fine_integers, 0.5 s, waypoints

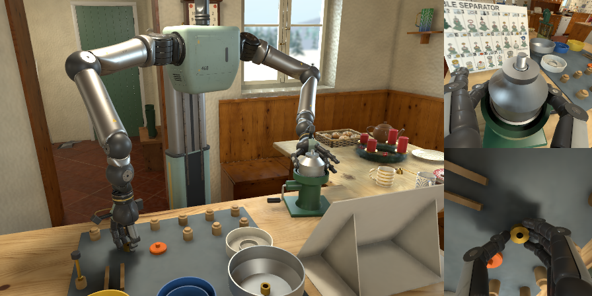R 403 -561 30, 0 0 -100, -100 -6 0, 30, tips 0 -22 145, 23 16 145, 0 26 147, -23 17 145. L 588 84 172, 65 -68 -34, -72 -70 1, 84, tips 0 52 145, 23 -87 141, 0 -50 147, -23 -85 141. Base. Camera 1230 -857 607, -74 60 -31, 63 77 -2
40277,-56066,2992,22884,-21513,94,3037,0,-2211,14452,2303,1600,14503,0,2596,14710,-2303,1662,14491,58824,8383,17180,20765,-8717,14600,8425,0,5230,14484,2303,-8687,14100,0,-4965,14666,-2303,-8547,14135,0,0,0

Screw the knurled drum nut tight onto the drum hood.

42420,-48963,7959,24127,-20121,69,1502,0,-1211,14152,2303,1543,14506,0,1195,14312,-2303,1633,14491,58794,8418,17188,20763,-8708,14602,6897,0,2802,14302,2303,-8068,14367,0,-1348,14074,-2303,-7893,14485,8,12,2
